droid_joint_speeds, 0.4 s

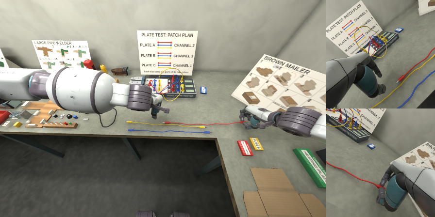R joints 92 91 -88 128 35 -44 61, 571 -442 817, 6 -4 -100, 100 0 6, 0, tips 24 44 132, 27 68 135, 9 54 80. L joints 115 45 -104 132 40 -75 85, 588 56 858, -2 2 -100, -98 20 3, 14, tips 21 -34 153, 23 -83 155, 8 -54 93. Torso joints 407. Base. Camera 222 3 1353, 63 3 -78, 4 -100 0

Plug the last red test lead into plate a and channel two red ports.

[0.16, -0.14, 0.29, 0.25, 0.30, -0.52, -0.02, 1.00, 0.000, 0.000, 0.000, 0.000, 0.000, 0.000, 0.000, 0.000, 0.000, -0.01, 0.00, 0.00, 0.00, -0.01, 0.00, 0.01, 0.88, 0.000, 0.000, 0.000, 0.000, 0.000, 0.000, 0.000, 0.000, 0.000, 0.000, 0.000, 0.000, 0.000]
